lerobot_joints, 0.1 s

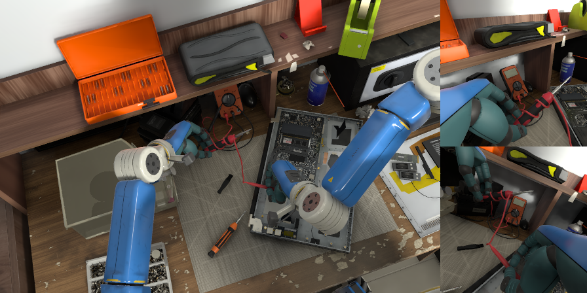R joints 87 30 -98 119 32 -90 147, 498 48 57, 27 27 -93, 91 -39 15, 0, tips 18 34 108, 20 50 105, 7 45 62. L joints 46 52 -35 87 92 -58 16, 630 136 124, -23 -53 -82, -92 40 0, 10, tips 15 -33 124, 21 -59 125, 3 -58 126. Torso joints 506. Camera 169 279 990, 45 -17 -87, -48 -88 -7
{"right_j1.pos": 87.0, "right_j2.pos": 30.0, "right_j3.pos": -98.1, "right_j4.pos": 119.3, "right_j5.pos": 32.0, "right_j6.pos": -89.6, "right_j7.pos": 147.1, "right_grip.pos": 0, "right_thumb_x.pos": 18.4, "right_thumb_y.pos": 34.1, "right_thumb_z.pos": 108.3, "right_index_x.pos": 19.8, "right_index_y.pos": 49.6, "right_index_z.pos": 105.2, "right_middle_x.pos": 6.7, "right_middle_y.pos": 45.3, "right_middle_z.pos": 62.3, "left_j1.pos": 46.1, "left_j2.pos": 52.2, "left_j3.pos": -35.2, "left_j4.pos": 87.3, "left_j5.pos": 92.2, "left_j6.pos": -57.9, "left_j7.pos": 15.6, "left_grip.pos": 11, "left_thumb_x.pos": 15.2, "left_thumb_y.pos": -33.2, "left_thumb_z.pos": 124.2, "left_index_x.pos": 21.0, "left_index_y.pos": -59.0, "left_index_z.pos": 125.3, "left_middle_x.pos": 3.3, "left_middle_y.pos": -58.2, "left_middle_z.pos": 125.9, "t1.pos": 506.2}

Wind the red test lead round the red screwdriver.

{"right_j1.pos": 87.5, "right_j2.pos": 34.9, "right_j3.pos": -102.6, "right_j4.pos": 115.7, "right_j5.pos": 28.7, "right_j6.pos": -80.3, "right_j7.pos": 142.8, "right_grip.pos": 0, "right_thumb_x.pos": 19.0, "right_thumb_y.pos": 47.7, "right_thumb_z.pos": 99.7, "right_index_x.pos": 20.6, "right_index_y.pos": 43.7, "right_index_z.pos": 103.6, "right_middle_x.pos": 6.7, "right_middle_y.pos": 44.5, "right_middle_z.pos": 63.0, "left_j1.pos": 46.0, "left_j2.pos": 51.7, "left_j3.pos": -34.3, "left_j4.pos": 86.1, "left_j5.pos": 93.9, "left_j6.pos": -58.1, "left_j7.pos": 15.1, "left_grip.pos": 0, "left_thumb_x.pos": 17.8, "left_thumb_y.pos": -55.3, "left_thumb_z.pos": 116.1, "left_index_x.pos": 20.2, "left_index_y.pos": -44.2, "left_index_z.pos": 119.5, "left_middle_x.pos": 4.0, "left_middle_y.pos": -49.6, "left_middle_z.pos": 122.2, "t1.pos": 504.8}
